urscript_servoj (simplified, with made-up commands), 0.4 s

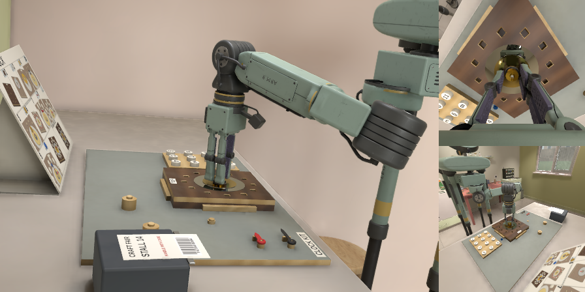R joints -65 96 72 123 74 101 164, 611 19 61, 0 0 -100, 70 71 0, 31. Torso joints 617. Base. Camera 890 1080 383, -24 -94 -24, -97 22 11
servoj([-1.1313, 1.6821, 1.2576, 2.1406, 1.2999, 1.7678, 2.8648])
rq_move(189)
set_torso([0.617])
set_base([0.000, 0.000, 0.0000])

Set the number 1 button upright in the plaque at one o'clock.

servoj([-1.1265, 1.7039, 1.2237, 2.1216, 1.2663, 1.7882, 2.8688])
set_base([0.000, 0.000, 0.0002])
